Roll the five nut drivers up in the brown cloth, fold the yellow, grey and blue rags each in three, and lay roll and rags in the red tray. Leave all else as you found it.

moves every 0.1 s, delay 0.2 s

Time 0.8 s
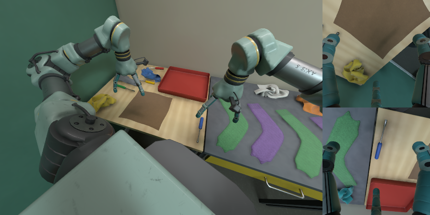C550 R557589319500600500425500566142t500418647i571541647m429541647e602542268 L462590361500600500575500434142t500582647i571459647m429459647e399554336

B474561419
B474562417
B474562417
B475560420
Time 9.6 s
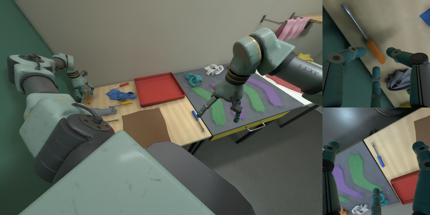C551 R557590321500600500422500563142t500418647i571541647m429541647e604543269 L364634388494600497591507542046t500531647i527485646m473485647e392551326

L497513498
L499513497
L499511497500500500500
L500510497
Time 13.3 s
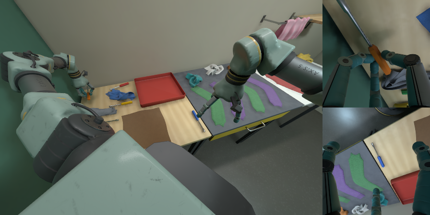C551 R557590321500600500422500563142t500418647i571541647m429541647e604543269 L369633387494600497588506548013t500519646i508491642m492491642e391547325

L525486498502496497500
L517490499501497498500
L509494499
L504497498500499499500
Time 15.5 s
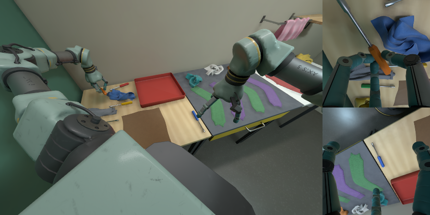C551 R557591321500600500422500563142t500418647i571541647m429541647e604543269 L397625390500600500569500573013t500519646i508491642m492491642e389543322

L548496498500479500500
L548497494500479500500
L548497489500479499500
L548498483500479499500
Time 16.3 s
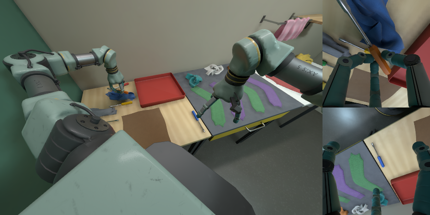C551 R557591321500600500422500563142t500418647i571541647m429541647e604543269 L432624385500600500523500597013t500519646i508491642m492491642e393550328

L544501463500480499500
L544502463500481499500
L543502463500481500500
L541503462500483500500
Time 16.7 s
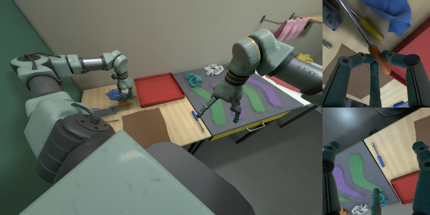C551 R557591321500600500422500563142t500418647i571541647m429541647e603543270 L448625374500600500498500600013t500519646i508491642m492491642e394552329

L538504461500485500500
L534506460499488500500
L531508461499491499500
L528509461499494499500
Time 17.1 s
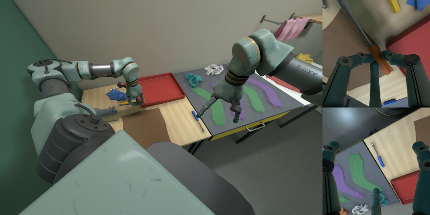C551 R557591321500600500422500563142t500418647i571541647m429541647e603543270 L463627361500600501478499597013t500519646i508491642m492491642e398558333

L525510461500496500500
L524510460500497500500
L523510460
L522510461
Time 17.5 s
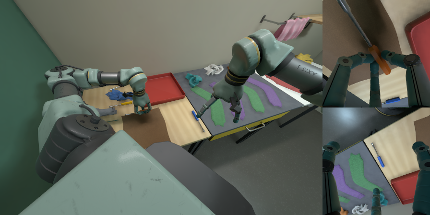C551 R557591321500600500422500563142t500418647i571541647m429541647e603543270 L473631347500600500470500595013t500519646i508491642m493491642e403566336

L520510464500499500500
L516510472
L511510479
L506512487
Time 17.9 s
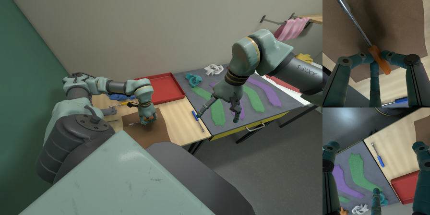C551 R557591321500600500422500563142t500418647i571541647m429541647e603543270 L481635334500600500469500595013t500519646i508491642m493491642e410576339

L504513491
L502512495
L501510497
L500506498
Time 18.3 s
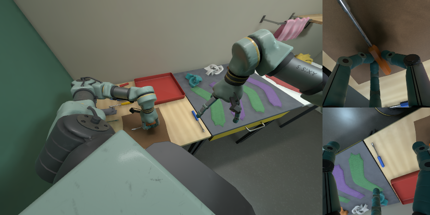C551 R557591321500600500422500563142t500418647i571541647m429541647e603543270 L483640330500600500468500595013t500519646i508491642m493491642e414582340

hold
hold
hold
L500500499
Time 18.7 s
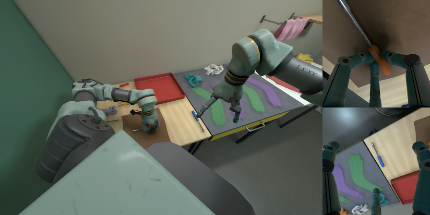C551 R557591321500600500422500563142t500418647i571541647m429541647e603543270 L483642329500600500468500595013t500519646i508491642m493491642e414583339

L500502498
L499503498
L499503498
hold
L500500499
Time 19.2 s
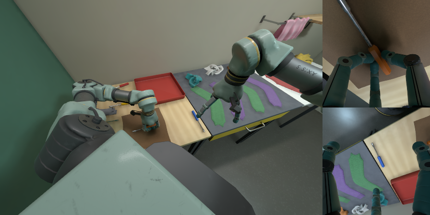C551 R557591321500600500422500563142t500418647i571541647m429541647e603543270 L483643329500600500469500595013t500519646i508491642m493491642e414584339

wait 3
Lt500488495i495507496m506507496
Lt500493497i500504499m501504499
Lt500504500i510498503m490498503
Lt500511501i518494504m482493504
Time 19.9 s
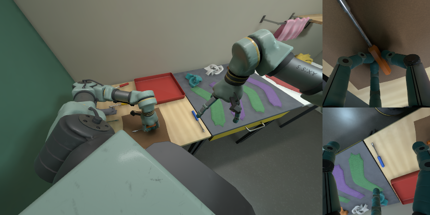C551 R557591321500600500422500563142t500418647i571541647m429541647e603543270 L483644329500600500468500595013t500519646i508491642m493491642e414584339

Lt500511501i519493504m480493504
Li512494502
Lt500503500m494498501
Li501499500
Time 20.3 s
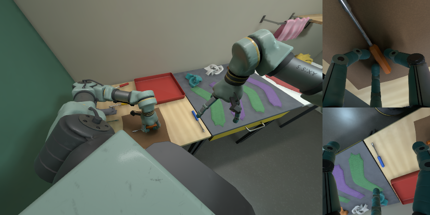C551 R557591321500600500422500563142t500418647i571541647m429541647e603543270 L483644329500600500468500595037t500528647i522487646m479486646e414584339

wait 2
L500494499
L500488499
L500480500
L498475501
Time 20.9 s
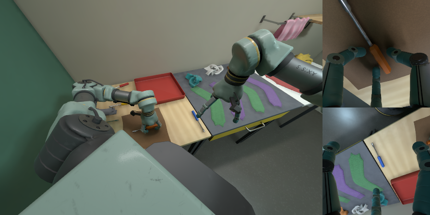C551 R557591321500600500422500563142t500418647i571541647m429541647e603543270 L483644329500600500468500595047t500531647i527484647m473484647e414584339

L494474505
L489477511
L480482520
L472487527
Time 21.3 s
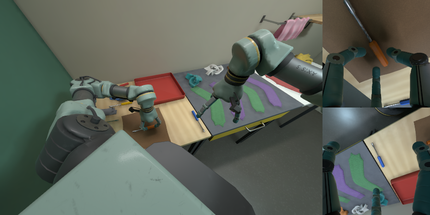C551 R557591321500600500422500563142t500418647i571541647m429541647e603543270 L482636330500600500468500595047t500531647i527484647m473484647e413580340

L465490533
L463491536500501500500
L462491538
L462492537
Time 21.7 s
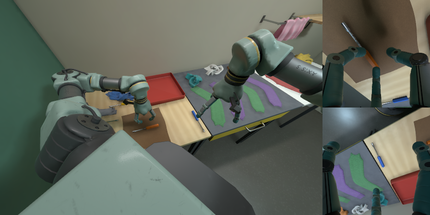C551 R557591321500600500422500563142t500418647i571541647m429541647e603543270 L473631339500600500468500595047t500531647i527484647m473484647e403569336

L463494536
L463496535
L464499534501501501500
L465502533
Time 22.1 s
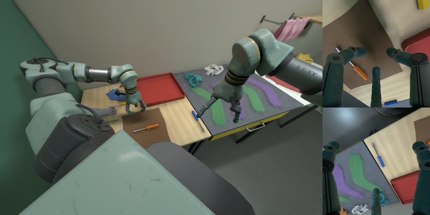C551 R557591321500600500422500563142t500418647i571541647m429541647e603543270 L460629353500600500469500595047t500531647i527484647m473484647e395554330

L466505531
L466506530500501500500
L468506528
L473505524
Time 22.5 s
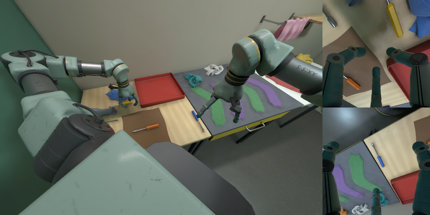C551 R557591321500600500422500563142t500418647i571541647m429541647e603543270 L447630365500600500470500595047t500531647i527484647m473484647e392548327

L480504517
L486502511
L493501505
hold
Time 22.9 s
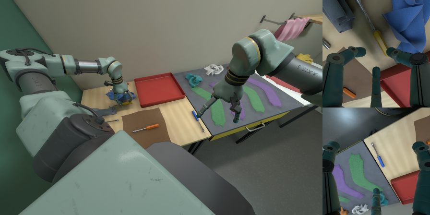C551 R557591321500600500422500563142t500418647i571541647m429541647e603543270 L437632375500600500471500596047t500531647i527484647m473484647e392547327

L500499499
hold
hold
L500503499
L500508499
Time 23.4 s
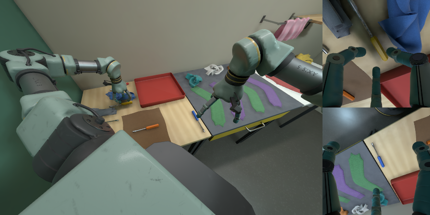C551 R557591321500600500422500563142t500418647i571541647m429541647e603543270 L435633376500600500471500596047t500531647i527484647m473484647e392547327

L500514498
L500516498
L500518499
L500518499
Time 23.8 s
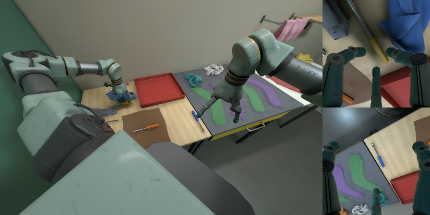C551 R557591321500600500422500563142t500418647i571541647m429541647e603543270 L435637376500600500471500596047t500531647i527484647m473484647e392548327

L500516499
L500512498
L500506499
hold
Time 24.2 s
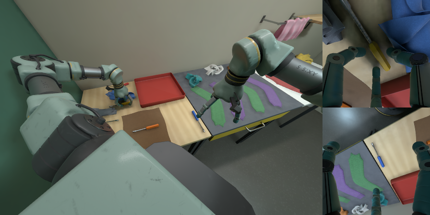C551 R557591321500600500422500563142t500418647i571541647m429541647e603543270 L435643376500600500471500596047t500531647i527484647m473484647e393552328

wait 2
Lt500491500i493504500m508505500
Lt500488500i490506500m511506500
Lt500488500i490506500m511506500
Lt500498499i497502499m504502498
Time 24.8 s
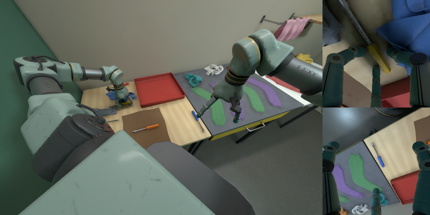C551 R557591321500600500422500563142t500418647i571541647m429541647e603543270 L435645377500600500471500596044t500530647i526485647m474485647e394553329

Lt500492497i491505496m510506496
Lt500487494i485509492m515510492
Lt500484493i483510491m517511491
Lt500485494i487509493
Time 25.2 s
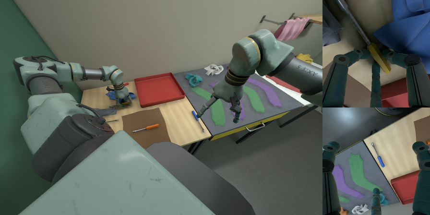C551 R557591321500600500422500563142t500418647i571541647m429541647e603543270 L435645377500600500471500596026t500522647i518489646m483489646e394553329

L500499498t500486494i492508495m509508494
Lt500489495i497506498m504506497
Lt500491497i500504500m501505499
Lt500490496i499505499m502505498
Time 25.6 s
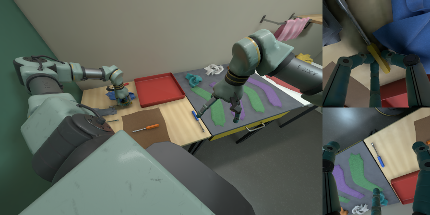C551 R557591321500600500422500563142t500418647i571541647m429541647e603543270 L435645377500600500471500596012t500520646i508491642m493491643e394553329

Lt500489495i497506498m503506497
Lt500487495i496506497m505507497
L500497498t500486494i495507496m506508496
L500492498
L501484498
L501475498t500491496i500504499m501505499
L503470497t500493498i502503501m498503501
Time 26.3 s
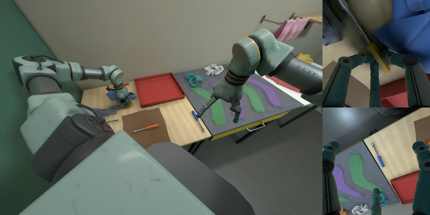C551 R557591321500600500422500563142t500418647i571541647m429541647e603543270 L435644376500600500471500596012t500519647i508491643m493491643e393553329

L504468495
L510471491m499504500
L518476485t500493497
L528484478
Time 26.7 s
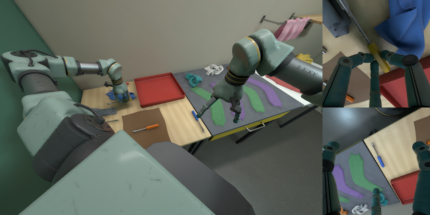C551 R557591321500600500422500563142t500418647i571541647m429541647e603543270 L436634376500600500471500596013t500519647i509491644m492491644e392548327

L535491473
L539497469500499500500t500495498i503503500m498503500
L541500467i504502500m497503500
L540502467t500496498i504502501m496502501
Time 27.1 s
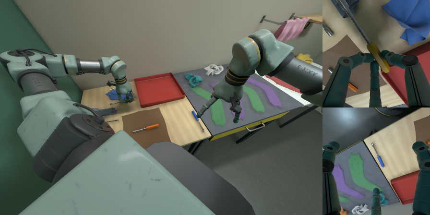C551 R557591321500600500422500563142t500418647i571541647m429541647e603543270 L446629368500600500471500596013t500519647i509491644m492491644e392547327

L538504468
L535505469t500495498i501503500m499503500
L534507469t500494498i498504499m502504499e518530514
L534508469m502504498
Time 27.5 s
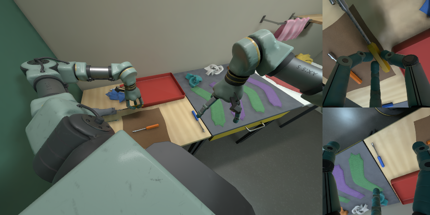C551 R557591321500600500422500563142t500418647i571541647m429541647e603543270 L460630357500600500470500595016t500518647i512491645m490491645e396556331

L534509470t500493497
L531509471
L527509474t500494498i499503499m500503499
L521509479500499500500t500495498i500503499
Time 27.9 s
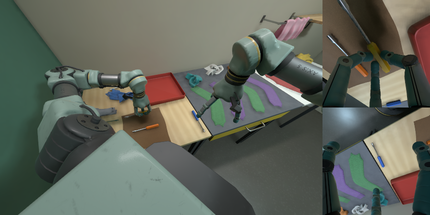C551 R557590321500600500422500563142t500418647i571541647m429541647e603543270 L473633347500600500470500595015t500518647i511491645m490491645e403567336

L515509485
L509509490m500503500
L505510494
L503511496
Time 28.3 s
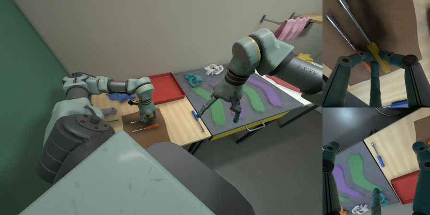C551 R557590321500600500422500563142t500418647i571541647m429541647e603543270 L480637340500600500469500595015t500518647i511491645m490491645e410576339

L501512498
L500511498t500496499i500503500m499503500
L500510498i501502500
L500507498
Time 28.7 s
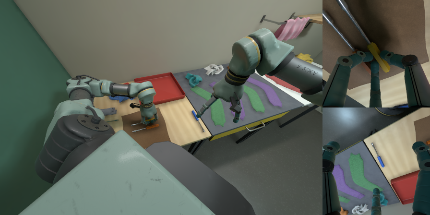C551 R557590321500600500422500563142t500418647i571541647m429541647e603543270 L481641339500600500469500595015t500518647i511491645m490491645e411579339

Lt500497498i502502500m498502500
Lt500498499
Li503501501m497502501
Lt500496499i501502500m499503500
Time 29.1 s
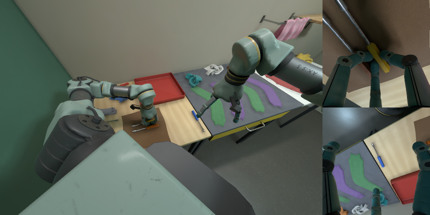C551 R557590321500600500422500563142t500418647i571541647m429541647e603543270 L481644339500600500469500595015t500518647i512490645m490491645e411580339

Lt500494498i498504499m501504499
Lt500496498i499503499m500503499
Lt500501499i504501500m495501500
Lt500506500i509498502m490498502
Lt500508500i511497502m489497502
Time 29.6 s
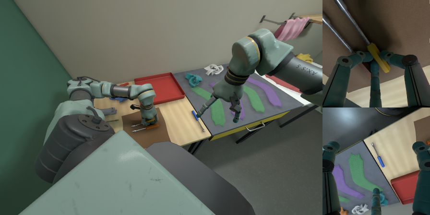C551 R557590322500600500422500563142t500418647i571541647m429541647e603543270 L481644339500600500469500595015t500517646i511490645m490491645e411580339

Lt500507501i511497502m489496502
Lm492497501
Lt500501500i502499500m497499500
Lm501500500
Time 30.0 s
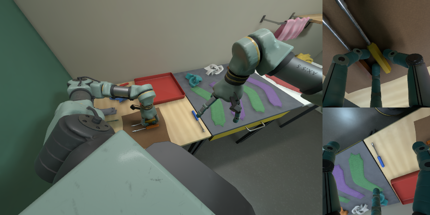C551 R557590322500600500422500563142t500418647i571541647m429541647e603543270 L481644339500600500469500595032t500525646i521488646m480488646e411580339

Li499500500m502501500
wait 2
L500493499
L500487499
L500479499
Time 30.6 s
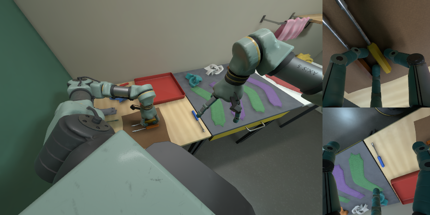C551 R557590321500600500422500563142t500418647i571541647m429541647e603543270 L481644339500600500469500595036t500526646i523487647m478487647e411580339

L500475500
L498473502
L494474506
L487478515500499500500
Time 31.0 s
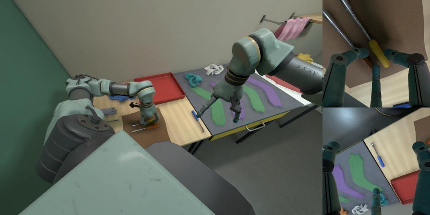C551 R557590321500600500422500563142t500418647i571541647m429541647e603543270 L481638339500600500469500595035t500526646i523487647m478487647e411578340

L480482524500498500500
L472486533500498500500
L467488538500497500500
L464489541
